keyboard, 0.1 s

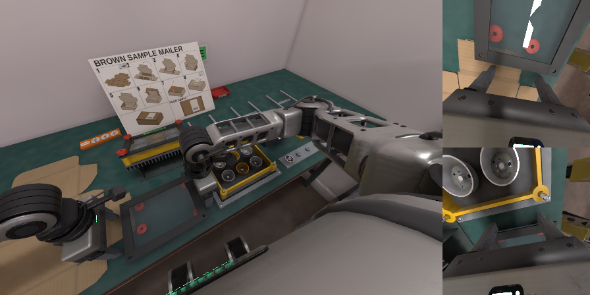R -60 436 194, -4 100 -3, 48 0 -87, 84. L -276 436 74, 4 100 2, 49 0 -87, 83. Base. Head -23 50. Camera 463, 0 77 64, 100 0 0

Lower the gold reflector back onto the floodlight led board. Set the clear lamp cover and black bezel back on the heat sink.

R> a3 f1 s2 L> d2 f1 w1
